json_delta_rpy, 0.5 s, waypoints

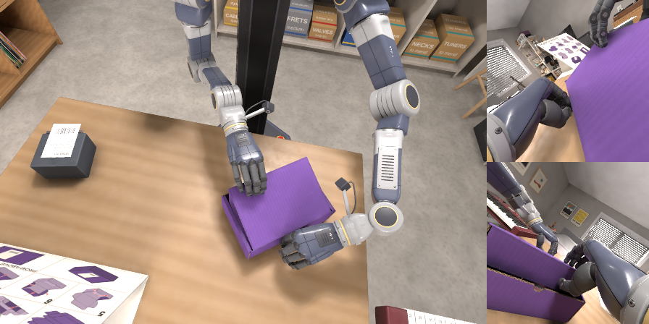R 504 -46 874, 62 18 -76, 74 20 64, 34, tips 14 21 124, 21 71 125, 4 71 124, -12 73 121, -27 69 109. L 638 21 806, 3 -48 -87, -30 83 -47, 0, tips 14 -46 119, 24 -43 123, 3 -48 124, -13 -51 122, -28 -53 109. Base. Camera 786 -120 1475, -50 6 -86, 3 100 5

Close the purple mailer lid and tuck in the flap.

{"right": {"position": {"x": -1.1, "y": -0.6, "z": -6.4}, "rotation": {"roll": 0.3, "pitch": -0.6, "yaw": 0.0}, "grip": 0.21, "thumb": {"thumb_x": 2.2, "thumb_y": 5.8, "thumb_z": -0.4}, "index": {"index_x": 0.0, "index_y": -0.5, "index_z": -0.1}, "middle": {"middle_x": -0.1, "middle_y": -2.2, "middle_z": -0.4}, "ring": {"ring_x": 0.0, "ring_y": 0.2, "ring_z": 0.4}, "little": {"little_x": 0.0, "little_y": 0.7, "little_z": 0.0}}, "left": {"position": {"x": -1.3, "y": -0.6, "z": -0.7}, "rotation": {"roll": 0.0, "pitch": 0.0, "yaw": -0.1}, "thumb": {"thumb_x": -1.1, "thumb_y": 12.2, "thumb_z": 3.1}, "index": {"index_x": -0.4, "index_y": -8.2, "index_z": 3.1}, "middle": {"middle_x": 0.0, "middle_y": -1.1, "middle_z": 0.5}, "little": {"little_x": 0.1, "little_y": -0.2, "little_z": 0.0}}}
